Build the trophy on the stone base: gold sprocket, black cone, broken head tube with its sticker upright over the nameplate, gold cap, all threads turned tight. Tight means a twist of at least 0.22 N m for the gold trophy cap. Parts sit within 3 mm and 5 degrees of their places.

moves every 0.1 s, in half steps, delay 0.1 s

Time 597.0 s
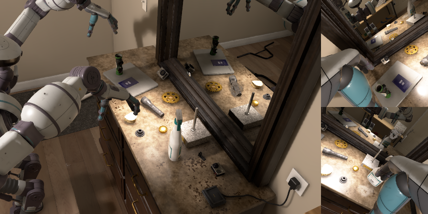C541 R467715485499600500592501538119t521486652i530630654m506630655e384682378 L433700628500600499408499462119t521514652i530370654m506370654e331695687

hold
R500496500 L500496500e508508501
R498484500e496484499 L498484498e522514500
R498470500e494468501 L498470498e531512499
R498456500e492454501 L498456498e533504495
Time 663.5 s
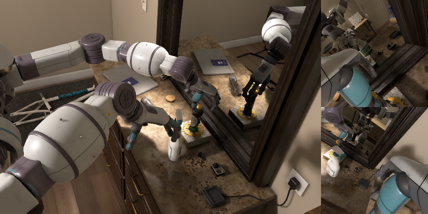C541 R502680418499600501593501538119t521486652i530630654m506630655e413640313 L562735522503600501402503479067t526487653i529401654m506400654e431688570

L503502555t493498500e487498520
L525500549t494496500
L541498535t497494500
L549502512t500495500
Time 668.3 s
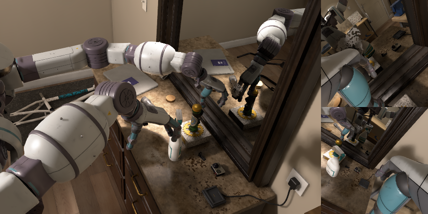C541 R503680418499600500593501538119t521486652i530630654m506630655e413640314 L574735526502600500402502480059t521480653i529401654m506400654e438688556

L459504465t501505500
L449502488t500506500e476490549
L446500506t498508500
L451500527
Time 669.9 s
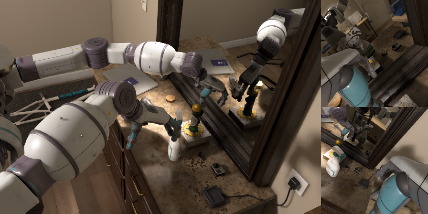C541 R503680418499600500593501538119t521486652i530630654m506630655e413640314 L574736526501600500402501479060t519480653i529401654m506400654e438688556

L459502465t504506501
L448502486t502507501e476492551
L444500505t499507501e470492558
L451500529t497505500e468494558
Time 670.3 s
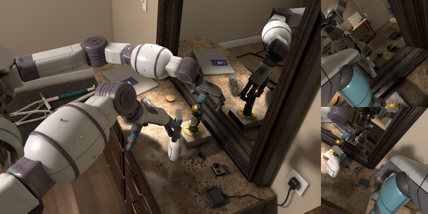C541 R502680418499600501593501538119t521486652i530630654m506630655e413640313 L566736520502600501402502479064t525485654i529401654m506400654e434687565

L465500543e472500550
L486500552t495501499e478498535
L503502555t494497499
L525498549t495495500
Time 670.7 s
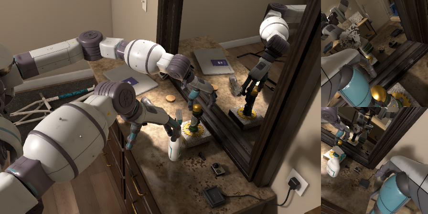C541 R502680418499600501593501538119t521486652i530630654m506630655e413640313 L560736528502600501402502479070t523491653i529401654m506400654e429687572

L539500535t497493500
L551500512t499495500
L552500494t501496500
L545500473t502498500
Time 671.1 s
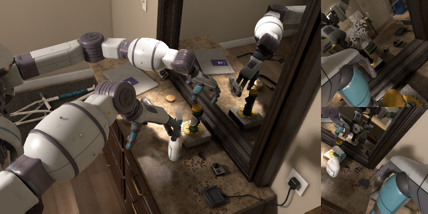C541 R502680418499600500593501538119t521486652i530630654m506630655e413639314 L569736534501600500402501479064t519485653i529401654m506400654e434688564

L533498461t503500500
L514498450
L494500446t504502500e506492487
L475500451t504504501e494490513
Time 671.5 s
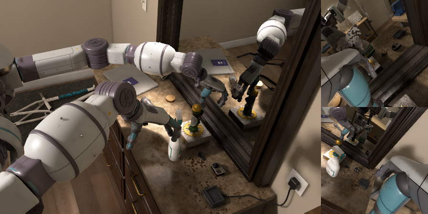C541 R503680418499600500593501538119t521486652i530630654m506630655e413640314 L574736526501600500402501479060t519481653i529401654m506400654e438688556

L459502465e484492534
L448502486t501507501
L444498505t499507500
L451502529t497506500
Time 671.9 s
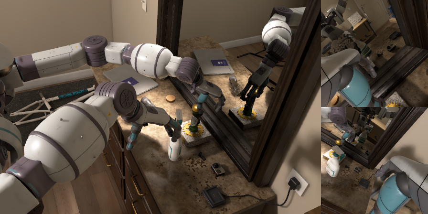C541 R503680418499600501593501538119t521486652i530630654m506630655e413640313 L567736520502600501402502479062t526483654i529401654m506400654e434687565

L459502538t496505500
L466500525t494502500
L471498502
L481498491t498497499e492490511
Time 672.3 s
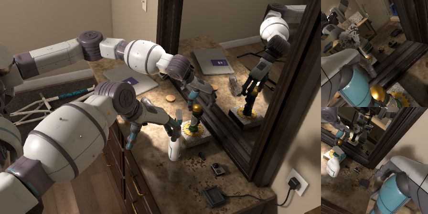C541 R502680418499600500593501538119t521486652i530630654m506630655e413640313 L558735525503600500402503479068t521488654i529401654m506400654e429687573

Lt500496500
L498498500t501497500
hold
L500500502500494500500t501499500i500502500m500501500
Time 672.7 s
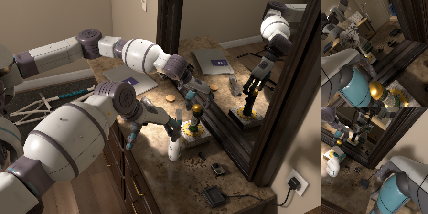C541 R502680418499600500593501538119t521486652i530630654m506630655e413640313 L557735523502600501402502479064t521485653i529401654m506400654e428686573

L499504506500462500500t500495500i500505500m500505500
L498508510498426500500
L499506506500406500500t500495500i500505500m500505500e538482429
L500502500502402498500t500496500i500505500m500505500
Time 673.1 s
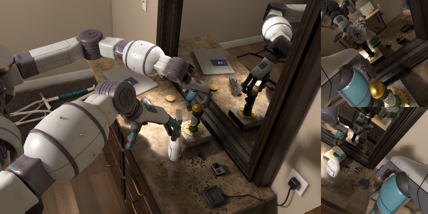C541 R502680418499600500593501538119t521486652i530630654m506630655e413640314 L556736525502600499415501447056t521481653i529405655m506404654e433685566

L501496496502402498500t500496500i500505500m500505500e550490392
L500498498502404500500t500496500i500505500m500504500
L500496500502410500500t500496500i500505500m500504500
L500496498504416501500t500501500i500505500m500504500e539506358
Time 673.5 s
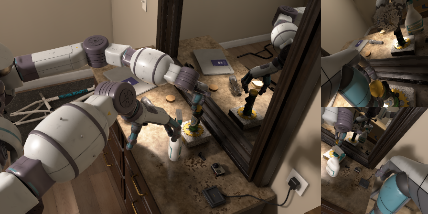C541 R502680418499600500593501538119t521486652i530630654m506630655e413640314 L556736525501600500468500405046t521477653i529411655m506410654e443685544

L500498498504436501500t500501500i500505500m500504500
L500498498504468501500i500505500m500504500
L498502500i501500500m500504500
Lm500504501
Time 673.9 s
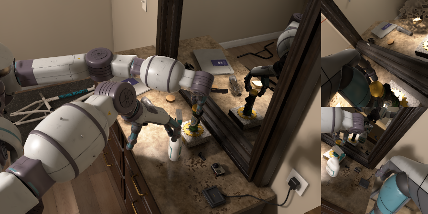C541 R503680418499600500593501538119t521486652i530630654m506630655e413640314 L557736525500600501503501400042t521478654i530415655m506415654e446685529

Lt500498500i500502500m500499500
Lt501494499i500505499m500500499
L500502498500516500500t501490499i499507499m500501499
L500502500500546500500t500491499
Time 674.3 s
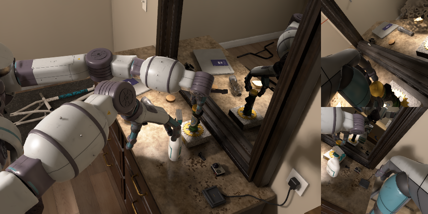C541 R502680418499600500593501538119t521486652i530630654m506630655e413640314 L556736525500600502502502400040t522476653i530416655m506416654e446685531

L500502502500570502500t500493499e467486618
L499504504500580502500i500508498
L500504502500582502500t500492499
L498506502498582502500e457500606
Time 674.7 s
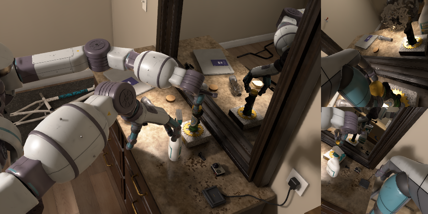C541 R502680418499600501593500538119t521486652i530630654m506630655e413640313 L557736525501600503455503411039t522476653i530416655m505417654e439683553

L498506502498584502500
L498506502498584502500
L500506502498584502500e460518575
L500506502498582502500
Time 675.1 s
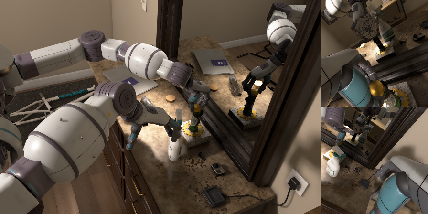C541 R502680418499600501593500538119t521486652i530630654m506630655e413640313 L557736525501600502413502452038t522474653i530415655m505416654e431685570

L500506502498582502500
L500506502498580502500
L499506504498578502500e489534520
L499506504497578504500
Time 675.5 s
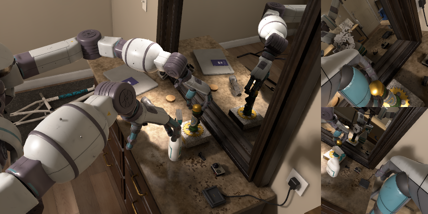C541 R502680418499600501593500538119t521486652i530630654m506630655e413640313 L557736524502600501400502508038t521474653i530415655m505416654e427691577

L499506504497576504500
L502506502498574502500
L502506502498572502500
L502506502498548502500
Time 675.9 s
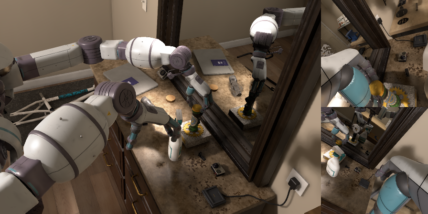C541 R502680418499600500593501538119t521486652i530630654m506630655e413640314 L557736524502600499418502558038t521474653i530415655m505416654e430697572

L502506502500520502500
hold
hold
L500506502500514502500
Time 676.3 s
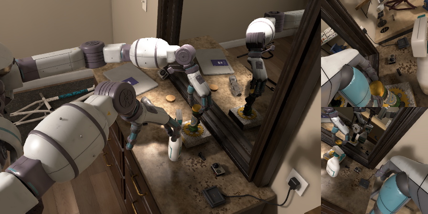C541 R502680418499600500593501538119t521486652i530630654m506630655e413640314 L557736524502600499428503570038t521475653i530415655m505416654e431698570

L500506502500528502500t499486497i500512497m501504498
L502506500500534502500t500477495i500517496m501507498e523492459
L502506502502532502500t501475494i499519495m501508497
L502504502502532502500t502474494i499519495m500509498
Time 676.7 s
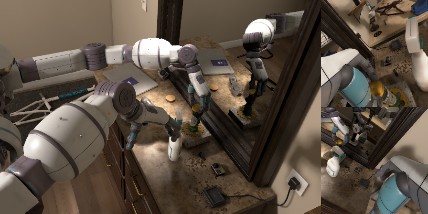C541 R502680418499600500593501538119t521486652i530630654m506630655e413640314 L556736524502600498442503582037t521474653i531417655m506417654e435697563

L502504502502532502500
L502504502502522502500
hold
hold
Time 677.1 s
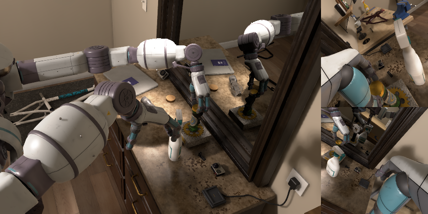C541 R502680418499600500593501538119t521486652i530630654m506630655e413640314 L556736524501600498458503591036t521474653i531417655m506418654e439695555

hold
L502502502t501486498i499510498m500504499
L502498502t500501500i500501500m500501500
Li500499500m500499500
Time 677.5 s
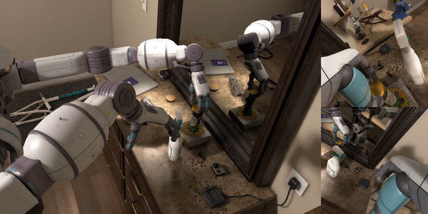C541 R502680418499600500593501538119t521486652i530630654m506630655e413640314 L556736524501600498458502591037t521475653i531417655m505418654e439695555

L501500504500494500500
L501500504500472500500t500500499i500499500m500499500
L502500502500446500500t500501500m500499500
L500502502498432500500t500504500i500496500m500495500e453504590
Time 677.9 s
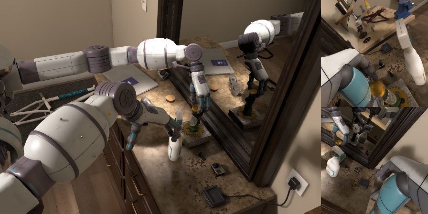C541 R503680418499600501593501538119t521486652i530630654m506630655e413640313 L557736524501600499447501585041t521477653i531414655m505417654e435697563

L498502502498428498500t500506500i499490499m500489500
L498502500498426498500t500504500i499489499m500490500
L500500498498424498500t500501500i499495500
L500502498498424498500t500498500
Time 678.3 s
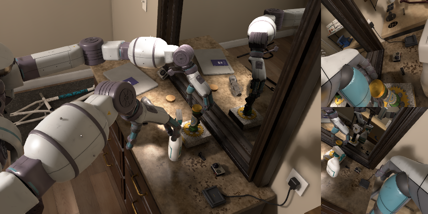C541 R502679418499600500593501538119t521486652i530630654m506630655e413640314 L557736525501600500412501547056t521482653i530404654m505406655e428693575

L500500500499424496500
L500500500499424496500
L502498502500420498500
L502498500500414498500
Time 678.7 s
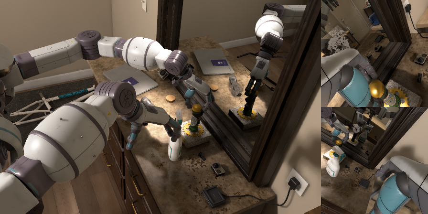C541 R502680418499600500593501538119t521486652i530630654m506630655e413640314 L557736525502600499400502495054t521480653i530404655m505405655e427688575

L502500498502406498500
L502500498502398498500e544478418
L500498500502392500500
L500496500502390498500e559488374
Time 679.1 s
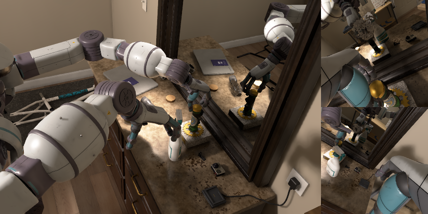C541 R502680418499600500593501538119t521486652i530630654m506630655e413640314 L557736525502600499426501433054t521480653i530405655m505405655e436684561

L500498498502398500500
L500496498504410501500
L498496498504420501500
L498498498504444501500
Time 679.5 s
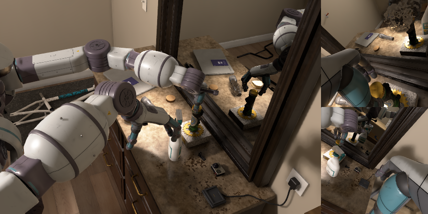C541 R502680418499600500593501538119t521486652i530630654m506630655e413640314 L557736525501600500486500401054t521480653i530405655m505405655e445685535

hold
hold
hold
hold
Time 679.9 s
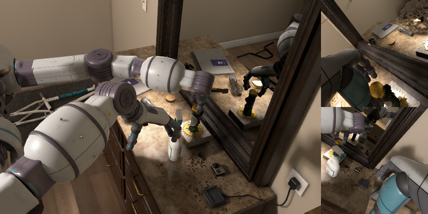C541 R502680418499600500593501538119t521486652i530630654m506630655e413640314 L557736525500600502503502400054t521480653i530405655m505405655e446686528

hold
hold
L500500498
hold
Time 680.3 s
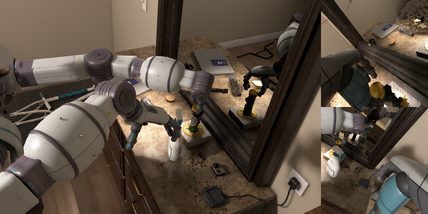C541 R502680418499600500593501538119t521486652i530630654m506630655e413640314 L557736525500600502503502400054t521480653i530405655m505405655e446686528

hold
L497502495t500499500i500502500m500501500
L496506489500498500500t500495500i500505500m500505500
Li500506500
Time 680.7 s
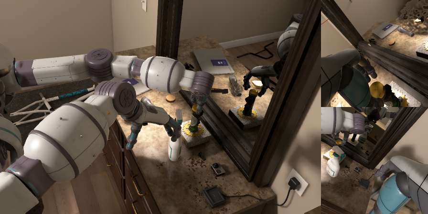C541 R502680418499600500593501538119t521486652i530630654m506630655e413640314 L556736524500600502503502400053t521479653i530406655m505406655e446686528

Lt500495500i500506500m500505500
Lt500496500i500501500m500505500
Lt500496500m500505500
Lt500496500m500505500
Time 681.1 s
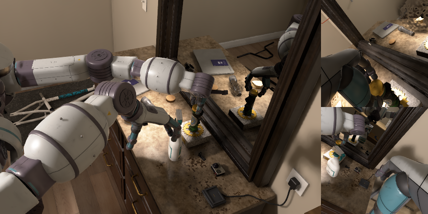C541 R502680418499600500593501538119t521486652i530630654m506630655e413640314 L556736524500600502504502400042t521473653i530409655m505413655e447686528

L500500498500506500500t500496500m500505500
L500502500500532500500t500498499i500504499m500501499e490488561
L500502500500560502500t500496499i500507499m501502499
L500504502500578502500t500495499i500508499m501503499
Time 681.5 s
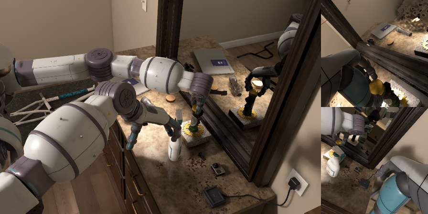C541 R503680418499600501593501538119t521486652i530630654m506630655e413640313 L556736524500600502489502401039t522471653i530410655m505414655e444684539

L500502500500582502500t500494499m501503499e461492615
L500502500498582502500t500493499
L502504498498582502500i500505499
L502504498498584502500e458506588
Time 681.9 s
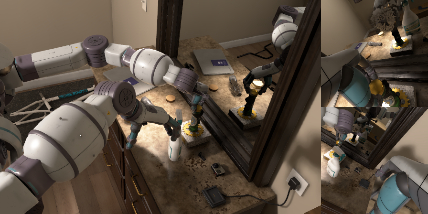C541 R502680418499600501593500538119t521486652i530630654m506630655e413640313 L556736524501600503437502423037t523471653i530411655m506415654e436684560

L502504498498584500500t498493499
L500504498496584499500
L500506498496584501500t496493499
L502504500498582502500e473528544
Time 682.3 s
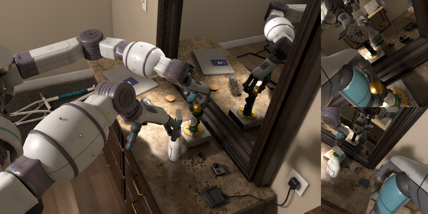C541 R502680418499600501593501538119t521486652i530630654m506630655e413640313 L556736524502600502404502471038t524471653i530412655m505413655e429687573

L502502498498580502500
L500502498498578502500
L502502502498578502500t495494498i500502499m500505498
L503502505498576502500
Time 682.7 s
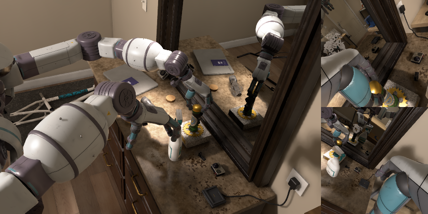C541 R502680418499600501593500538119t521486652i530630654m506630655e413640313 L556736523502600501404501527036t526470653i530415654m506413655e427694576

L505500509498576502500t492495498i500501500m501504499
L505502509498562502500e522516461
L505502505498534500500
Lt492492499
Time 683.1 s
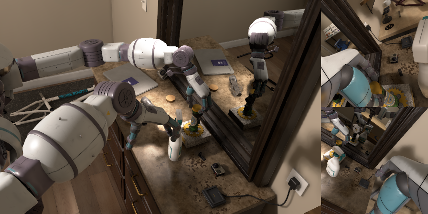C541 R502679418499600500593500538119t521486652i530630654m506630655e413640314 L556736523502600499427502568037t526472653i530416654m506414654e431698571

L504502503500502502500
hold
hold
L504506503500514502500t491489497i500502499
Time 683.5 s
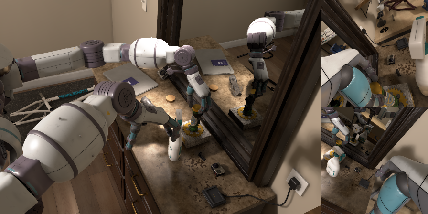C541 R502679418499600500593500538119t521486652i530630654m506630655e413640314 L556736523502600499428502569037t526473654i530416654m506414654e431698570

L502506502500526502500t491481495i500507498m500506498
L502506500500534500500t492475493i500511497m500509497
L504504501500534500500
L506504501502534502500t491477493i500507498m501510497
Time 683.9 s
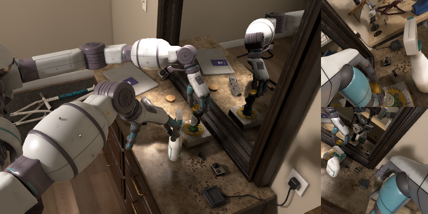C541 R502679418499600500593500538119t521486652i530630654m506630655e413640314 L555736523502600498442503581031t526469653i530421652m506414654e434698565

L508504501502534502500
L506504499502522502500
L505504495500510502500t490478494
Li499502500
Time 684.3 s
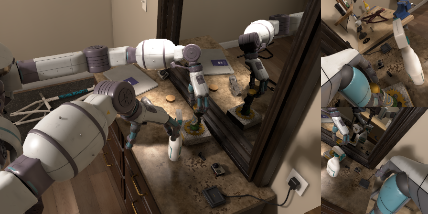C541 R502680419499600500592501538119t521486652i530630654m506630655e414640314 L555736524502600498456502590029t523469653i530424652m506414654e438697557

hold
Lt494475492m501511496
L503502494500510502500t495474492i500503499
L502502498500518502500m501512496
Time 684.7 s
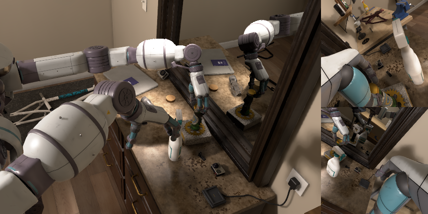C541 R502679418499600500593501538119t521486652i530630654m506630655e413640314 L555736524501600498457502590029t522469653i529424652m506414654e438696556

L501502496500524502500
L503500494502524500500t493474492
L503500492
L503500492502506502500i500501500
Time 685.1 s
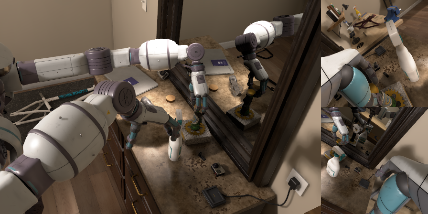C541 R502679418499600500593501538119t521486652i530630654m506630655e413640314 L555737525501600498470503595027t523468652i529426651m507415654e441694549

hold
L503502492
hold
Lt495482495m500509497
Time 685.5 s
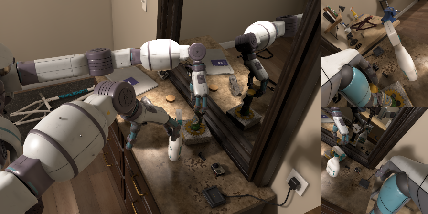C541 R502679418499600500593501538119t521486652i530630654m506630655e413640314 L555737525501600498472502596026t523467652i530426652m506415654e442693546

L503498492t498494499m500503499
L503494492t500501500i500499500m500499500
hold
L503496492500498500500t498498499i500498500m500498500
L501498494500482500500t497497499i500498500m500498500
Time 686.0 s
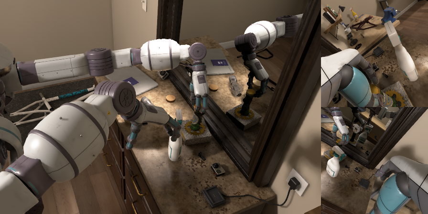C541 R502680418499600500593501538119t521486652i530630654m506630655e413640313 L556736524501600498472502596033t526473653i530425652m506414654e442693546

L499498496500466500500t496497499i500496500m500496500e468522586
L498500498500456500500t496500499i500490502m500493500
L498500498498456500500t497504499i500485502m500492500
L498502498496454499500t497506500i500487502
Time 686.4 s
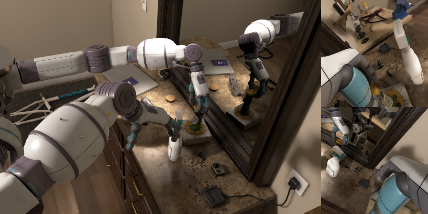C541 R502680418499600500593501538119t521486652i530630654m506630655e413640313 L556736524501600499450501586041t522475653i530417653m506408654e436697562

L498502498496444497500t499504500i500491501m500498500
L498502498498434498500t500502501e456492570
L496502499498428498500
L498500500498426498500
